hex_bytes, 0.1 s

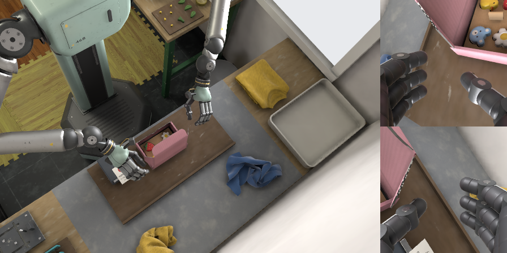R -44 1322 303, 77 53 -36, 1 -57 -82, 38, tips 0 -29 145, 23 27 147, 0 27 147, -23 27 147. L 167 1339 526, -10 66 -75, -70 49 52, 39, tips 0 29 145, 23 -27 147, 0 -27 147, -23 -27 147. Base. Camera 1484, 10 93 34, 99 -11 0

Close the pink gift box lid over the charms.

800800800800800800B3280080080080080080080080080080080080086C74588E8BE7FB7AAB23800800800800800800800800800800800800800800800
